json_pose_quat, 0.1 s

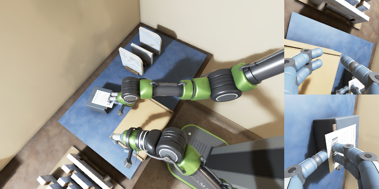R 656 96 94, 72 19 -67, 64 17 75, 7, tips 0 -13 145, 12 11 147, -12 11 147. L 473 249 197, 39 29 -87, 89 11 44, 32, tips 0 25 146, 12 -24 147, -12 -24 147. Base. Camera 358 244 795, 24 -33 -91, -85 -52 -4
{"right": {"position": [0.656, 0.096, 0.094], "rotation": [0.249, 0.555, 0.724, 0.324], "gripper": 0.007, "thumb": [0.000, -0.013, 0.145], "index": [0.012, 0.011, 0.147], "middle": [-0.012, 0.011, 0.147]}, "left": {"position": [0.473, 0.249, 0.197], "rotation": [0.059, 0.621, 0.742, 0.245], "gripper": 0.032, "thumb": [0.000, 0.025, 0.146], "index": [0.012, -0.024, 0.147], "middle": [-0.012, -0.024, 0.147]}, "base": [0.000, 0.000, 0.000]}

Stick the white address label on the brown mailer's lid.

{"right": {"gripper": 0.000, "thumb": [0.000, -0.008, 0.145], "index": [0.012, 0.005, 0.147], "middle": [-0.012, 0.005, 0.147]}, "left": {"thumb": [0.000, 0.024, 0.146]}}
